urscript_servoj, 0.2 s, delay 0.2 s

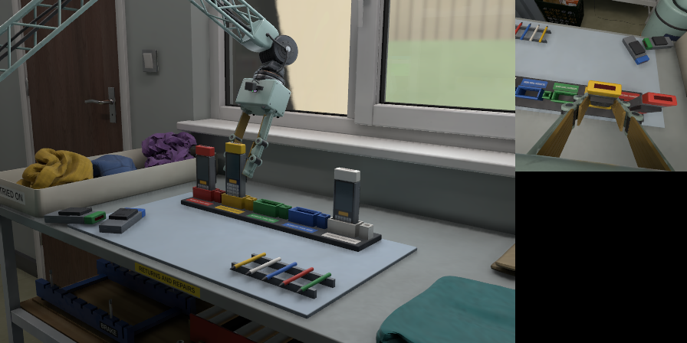R joints 29 45 82 -13 79 157, 654 -428 130, -47 0 -88, 0 100 0, 57. Torso joints 19. Base. Camera -414 -1410 439, 74 64 -22, 65 -76 0
servoj([0.5016, 0.7844, 1.4324, -0.2310, 1.3710, 2.7395])
rq_move(173)
set_torso([0.019])
set_base([0.000, 0.000, 0.0000])

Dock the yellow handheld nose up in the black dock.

servoj([0.5014, 0.8034, 1.4461, -0.2333, 1.3380, 2.7471])
rq_move(191)
set_base([0.000, 0.000, -0.0001])
